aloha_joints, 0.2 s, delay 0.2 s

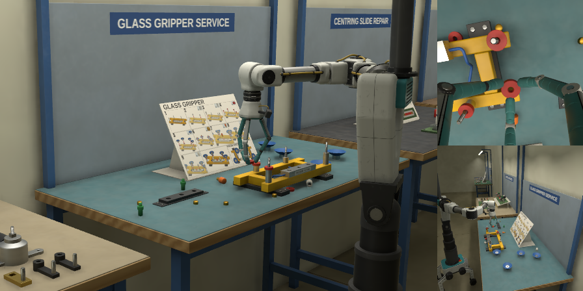R joints 91 70 -91 120 90 -89 18, 496 -342 111, 0 1 -100, 84 54 0, 25, tips 0 -18 199, 17 10 199, -17 10 199. Torso joints 380. Base. Camera -242 1658 618, 38 -90 -21, -92 -40 2
[1.594, 1.214, -1.585, 2.100, 1.563, -1.555, 0.319, 0.14, 0.000, -0.018, 0.199, 0.017, 0.010, 0.199, -0.017, 0.010, 0.199, 0.380, 0.000, 0.000, 0.000]

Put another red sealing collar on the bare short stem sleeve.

[1.608, 1.383, -1.532, 1.996, 1.592, -1.618, 0.048, 0.06, 0.000, -0.012, 0.198, 0.009, 0.005, 0.197, -0.009, 0.005, 0.196, 0.380, 0.000, 0.000, 0.000]
